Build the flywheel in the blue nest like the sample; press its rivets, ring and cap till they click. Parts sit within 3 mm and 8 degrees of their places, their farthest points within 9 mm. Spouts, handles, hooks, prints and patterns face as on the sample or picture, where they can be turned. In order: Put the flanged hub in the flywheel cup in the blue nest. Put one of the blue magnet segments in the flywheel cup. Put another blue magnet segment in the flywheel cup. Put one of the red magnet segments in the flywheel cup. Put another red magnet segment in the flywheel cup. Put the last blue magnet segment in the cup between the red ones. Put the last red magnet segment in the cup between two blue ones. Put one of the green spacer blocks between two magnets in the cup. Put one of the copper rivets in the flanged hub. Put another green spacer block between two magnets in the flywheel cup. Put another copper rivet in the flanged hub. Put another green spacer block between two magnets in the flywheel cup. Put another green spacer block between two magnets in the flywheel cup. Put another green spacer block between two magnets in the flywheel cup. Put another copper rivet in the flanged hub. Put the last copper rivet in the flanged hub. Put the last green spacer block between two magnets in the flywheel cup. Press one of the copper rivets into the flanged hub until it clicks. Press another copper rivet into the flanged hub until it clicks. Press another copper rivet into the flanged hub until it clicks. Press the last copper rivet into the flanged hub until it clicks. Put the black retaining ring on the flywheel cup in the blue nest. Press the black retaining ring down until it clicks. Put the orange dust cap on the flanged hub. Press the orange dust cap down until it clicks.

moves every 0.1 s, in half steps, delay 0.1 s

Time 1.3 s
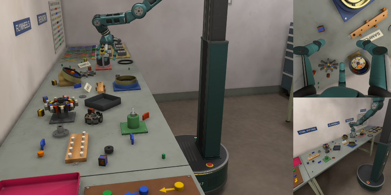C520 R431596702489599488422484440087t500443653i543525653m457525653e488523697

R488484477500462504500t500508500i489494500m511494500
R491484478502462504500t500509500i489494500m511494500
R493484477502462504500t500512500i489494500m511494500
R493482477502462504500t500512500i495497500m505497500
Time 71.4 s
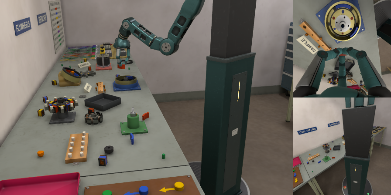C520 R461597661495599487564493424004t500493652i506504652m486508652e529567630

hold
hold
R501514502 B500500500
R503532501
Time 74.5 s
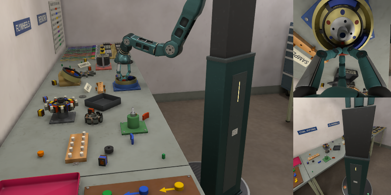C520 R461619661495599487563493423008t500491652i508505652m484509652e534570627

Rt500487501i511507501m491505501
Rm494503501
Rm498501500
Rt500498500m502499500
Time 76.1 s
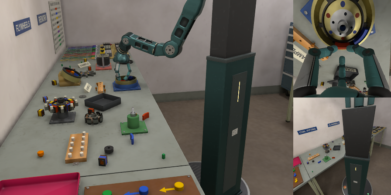C520 R459618658495599487563493423029t500478652i520511652m479512652e534570626

R502516499i501501500
R501516497t500497502
R503516497t500495502
Rt500494503
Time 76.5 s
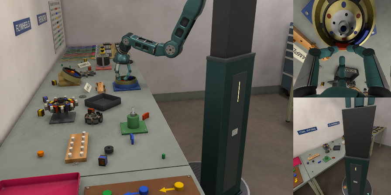C520 R459618658494599488563495422028t500480651i520511652m479512652e534570626

Rt500493503
Rt500493504i501501501
Rt500492504
R503512497t500491504
R505512496497498497500
R506512498497496497500t500491504
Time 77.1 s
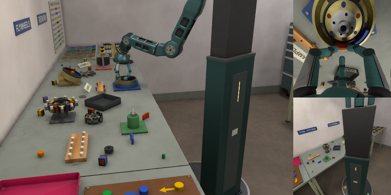C520 R459618658494599488563495422029t500479652i521512653m479512652e534570626

R504512498498494496500t500491503
R504512498498494496500t500491503i499500499
R504514498t500491503
R502516499
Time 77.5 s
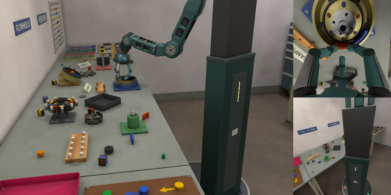C520 R460618657494599488566495425030t500477652i521512653m479512652e534570626

R502518499
R502518499497502497500t500491503
hold
hold
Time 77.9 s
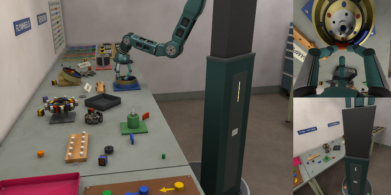C520 R460618657494599488565495424030t500477652i520512652m479512652e534570626

R502518499
Rt500490503
Rt500490504
Rt500489504
hold
R502516499
R504512498498498496500t500489504
R504510498498496496500
R504508498498496496500
R503508501497496497500t500490503
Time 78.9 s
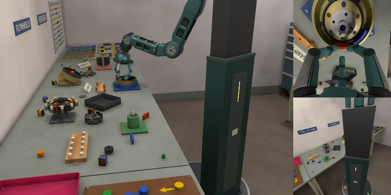C520 R460617657494599488566495425031t500476653i520512652m479512652e535570626

R503508501497494497500t500496501
hold
R504504498499494498500t500503499
Rt500505499
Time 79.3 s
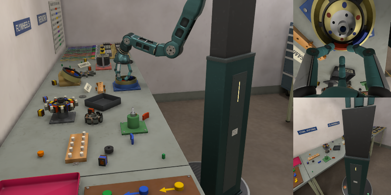C520 R460618658496599487569493427036t500468655i520512652m479512652e535570626

Rt500506498
Rt500507498
Rt500508498
Rt500508498
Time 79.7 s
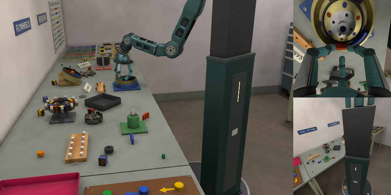C520 R461618657496599487570493429034t500472654i520512652m479512652e535570626

hold
hold
R496502502500508500500t500499500
R492504501500514500500
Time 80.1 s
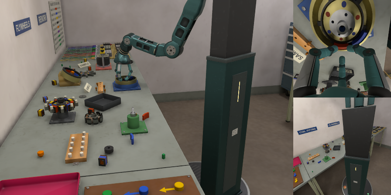C520 R461619657496599487569493428029t500478652i520512652m479512652e535570626

R492506501500512500500
R496508502500508500500
R500506500
hold
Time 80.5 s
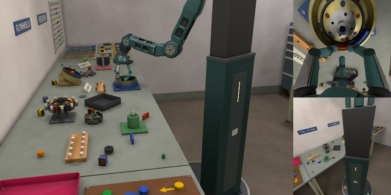C520 R460620657495599487563493423030t500477652i520511652m479512652e534570626

Ri501500501
Rt500499500
R501500497t500502500i499500501m502499500
R500484489500498500500t500507497i492496497m509495496
R498470475t500518492i479488488m522487487
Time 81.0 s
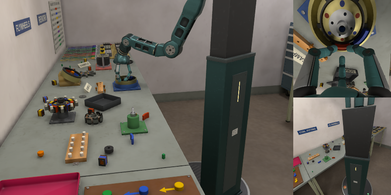C520 R460619657495599487563493423028t500477652i519511652m481511652e534570626

R496472439502496499500i481489489m519489489
R494484405504494500500t500510496m512493493
R497494386504492500500t500489506i511507507m488507507
R502496386502492499500
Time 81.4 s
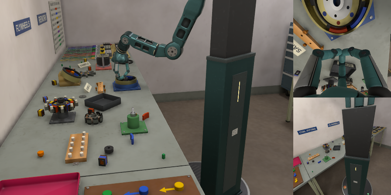C520 R459615643495599489566495425000t500491647i507504646m494504645e535571622

R507498388502492499500
R512498389502492499500
R517500386504492498500
R522498389504492498500
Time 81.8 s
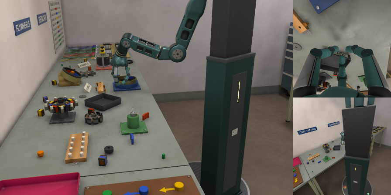C520 R460614620496600491570496429023t500480652i517510652m483510652e538573614

R527498389502492499500m500500501
R530498392502492499500
R536498394502492499500
R541500396504492498500
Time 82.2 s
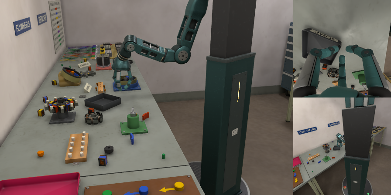C520 R466614597497600494574498433024t500480653i517510652m482510653e542573607

R545500396504492498500
R550498397501492497500
R554498401501492497500
R557498404504492498500
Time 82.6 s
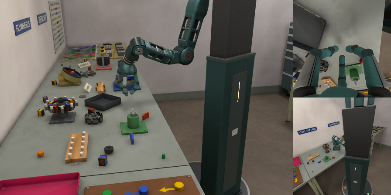C520 R476613575498600496578499437024t500480653i517510652m482510653e545573600

R562498406504492498500
R566500409501492497500
R568510415501492497500
R564522425503492497500
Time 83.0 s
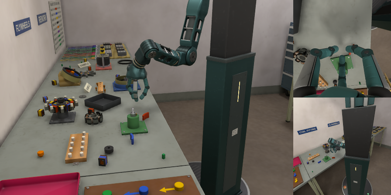C520 R489613556499600499581500442024t500480653i517510652m482510653e547573594

R546534450
R524538475499496498500
R509528492
hold
